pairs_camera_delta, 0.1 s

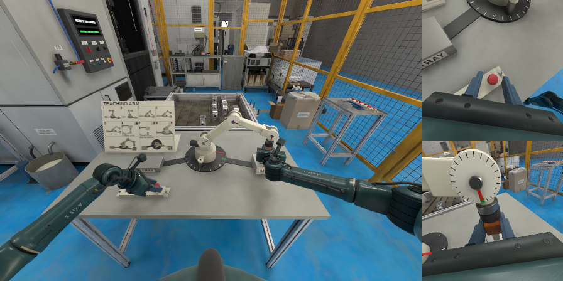R 273 34 697, 25 -34 91, 97 14 -22, 28. L -233 193 615, 41 42 81, 70 42 -58, 42. Base. Head 0 36. Camera 571, 0 -81 -59

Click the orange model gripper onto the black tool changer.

R: position x=+0 y=+0 z=-1 rotation rx=+0.4 ry=+0.1 rz=+0.0 grip=+20 | L: position x=-1 y=+0 z=+0 grip=-40
